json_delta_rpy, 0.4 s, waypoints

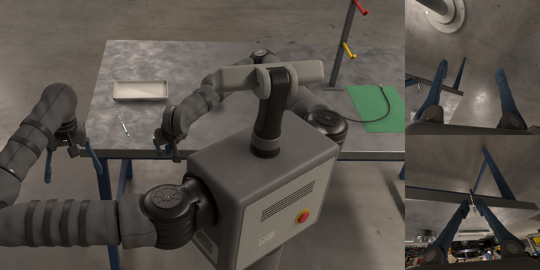R 514 -50 26, 46 -9 -88, 20 98 0, 16. L 430 300 177, 0 0 -100, 35 94 0, 124. Camera -491 585 1090, 60 -48 -64, -60 -80 4

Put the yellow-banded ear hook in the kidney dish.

{"right": {"position": {"x": 0.8, "y": -0.4, "z": -20.3}}, "left": {"position": {"x": 0.1, "y": -0.1, "z": 0.0}}}
